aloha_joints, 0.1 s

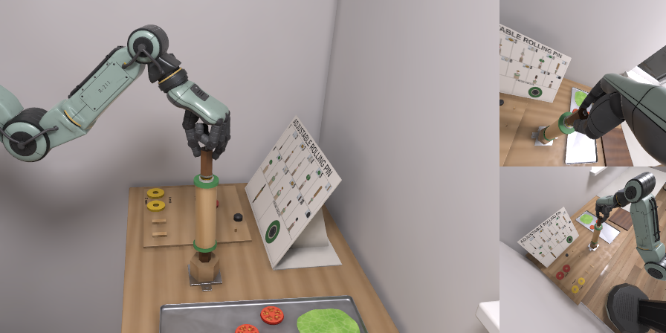R joints 33 44 92 -7 -100 9, 666 -380 1151, 0 1 -100, 71 -70 -1, 10, tips 19 35 148, 21 76 150, 8 52 79, -13 49 71. Torso joints 713. Camera 192 -1276 1643, 49 74 -46, 85 -52 6
[0.571, 0.770, 1.602, -0.115, -1.742, 0.154, 0.09, 0.019, 0.035, 0.148, 0.021, 0.076, 0.150, 0.008, 0.052, 0.079, -0.013, 0.049, 0.071, 0.713]

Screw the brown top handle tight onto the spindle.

[0.486, 0.798, 1.543, -0.399, -1.795, 0.487, 0.00, 0.020, 0.049, 0.145, 0.023, 0.062, 0.145, 0.008, 0.052, 0.077, -0.013, 0.050, 0.069, 0.713]
